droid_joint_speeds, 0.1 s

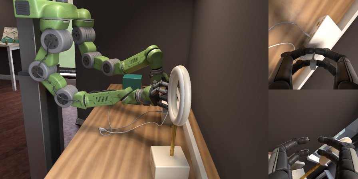R joints 4 -30 61 71 76 30 -63, 631 -341 1003, 84 -48 24, -45 -38 81, 21, tips 18 -18 130, 18 19 131, -18 18 130, -18 -18 131. L joints -32 28 43 47 114 135 10, 609 -62 891, 29 12 -95, 79 54 31, 0, tips 18 8 130, 18 -5 131, -18 -13 130, -18 14 130. Torso joints 603. Base. Camera 530 -1203 1292, -7 95 -30, 100 9 4

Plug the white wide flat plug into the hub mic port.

[0.00, 0.00, 0.00, 0.00, 0.00, 0.00, 0.00, 0.83, 0.000, 0.000, 0.000, 0.000, 0.000, 0.000, 0.000, 0.000, 0.000, 0.000, 0.000, 0.000, -0.06, -0.29, -0.11, 0.44, 0.05, 0.10, 0.93, 1.00, 0.000, 0.000, 0.000, 0.000, 0.000, 0.000, 0.000, 0.000, 0.000, 0.000, 0.000, 0.000, 0.000, 0.000, 0.000, 0.00]
